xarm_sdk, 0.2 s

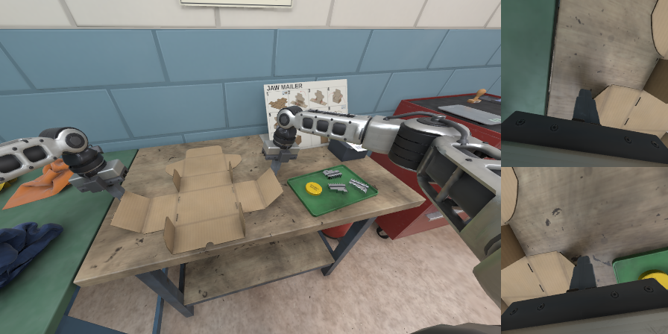R 550 -209 44, 1 15 -99, 0 -99 -15, 0. L 547 285 44, 1 -15 -99, 2 -99 15, 0. Base. Head -13 39. Camera 122 -20 447, 75 -18 -63, -23 -97 0
right.set_servo_cartesian([549.9, -209.4, 44.3, -171.2, -0.5, 0.2])
right.set_gripper_position(0)
left.set_servo_cartesian([546.8, 285.0, 44.5, 171.2, -0.3, 1.3])
left.set_gripper_position(0)
base.move(0.0, 0.0, 0.0)
head.move(-13.5, 39.4)

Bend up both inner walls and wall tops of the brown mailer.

right.set_servo_cartesian([548.4, -172.9, 21.3, -171.7, -0.4, 0.7])
left.set_servo_cartesian([546.1, 247.0, 20.5, 171.8, 0.1, 0.3])
base.move(-0.1, 0.0, 0.0)
head.move(-13.4, 39.4)
